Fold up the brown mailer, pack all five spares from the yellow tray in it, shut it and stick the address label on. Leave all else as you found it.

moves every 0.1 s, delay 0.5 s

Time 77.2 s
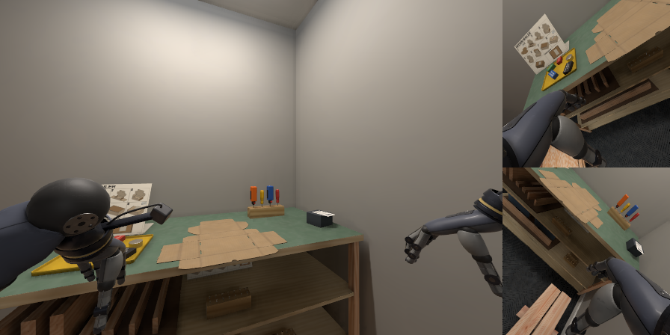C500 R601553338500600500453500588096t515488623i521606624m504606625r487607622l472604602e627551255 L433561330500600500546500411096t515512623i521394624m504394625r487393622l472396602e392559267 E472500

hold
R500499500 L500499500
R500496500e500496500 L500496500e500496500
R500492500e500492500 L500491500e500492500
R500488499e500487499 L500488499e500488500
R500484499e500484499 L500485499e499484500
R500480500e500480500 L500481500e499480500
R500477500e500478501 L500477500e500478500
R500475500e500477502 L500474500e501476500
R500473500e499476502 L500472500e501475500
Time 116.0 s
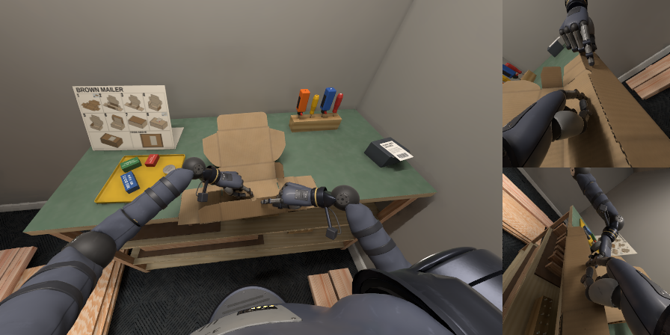C549 R526640330472591531406467511000t533578594i529613620m506540564r490538558l478537554e597623247 L485649342511599502402511482000t533422594i529392622m506460564r490462559l478462555e407605277 E487549

R504493471525500508500i497496501e497496431 Li502516504
R505495470523501504500i498496501
R504499477515501502500i499496501
R503503484509501500500i499497501 Li502515504
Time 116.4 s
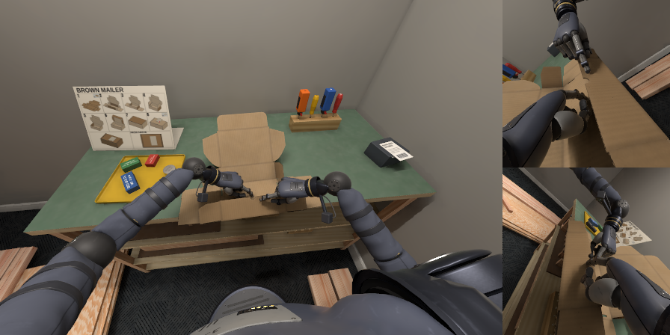C549 R526642332477595520405474516000t533578594i530615619m506540564r490538558l478537554e597623255 L485649342511599502402511482000t533422594i529392622m506460564r490462559l478462555e407605277 E487549

R503505487507501500500i500498501
R510499486i500498501
R525489484497499501500i503501500
R537481491491497501500
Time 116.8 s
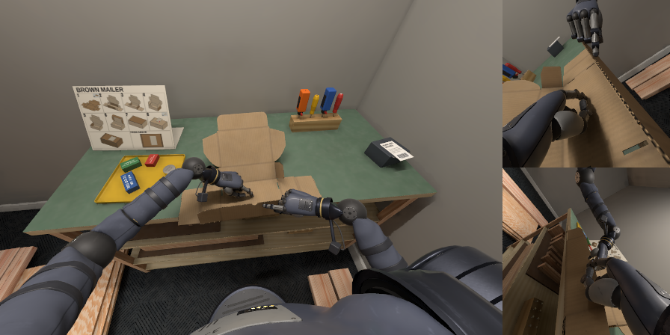C549 R527638322467580550408460504000t533578594i525611621m506540564r490538558l478537554e597621230 L485649342511599502402511482000t533422594i529391622m506460564r490462559l478462555e407605277 E487549

R542476504487496501500i503502499
R541477514483496501500
R537481520479497502500 Li502515504
R530487524477500503500
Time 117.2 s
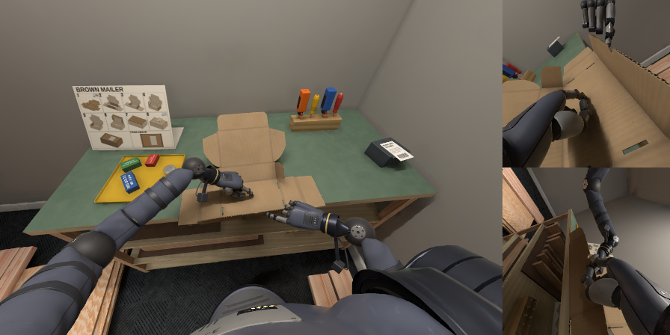C549 R529638315467574558409459500000t533578594i525608622m506540564r490538558l478537554e597616217 L485649341511599502402511482000t533422594i529391622m506460564r490462559l478462555e408605277 E487549

R522493525476505504500
R516498524476509505500
R513500524478512505500
R511500524480515505500
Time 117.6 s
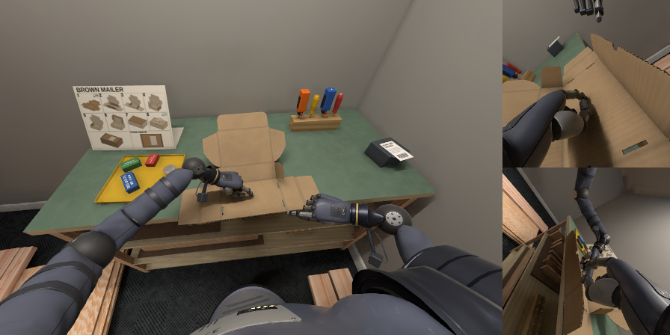C549 R546629314463583543409458503000t533578594i529609621m506540564r490538558l478537554e610606223 L484649342511599502402511482000t533422594i529391622m506460564r490462559l478462555e407605277 E487549

R508500523481517505500
R506501523482518505500 Li502514504
R505501522483519505500
R504501522484520504500
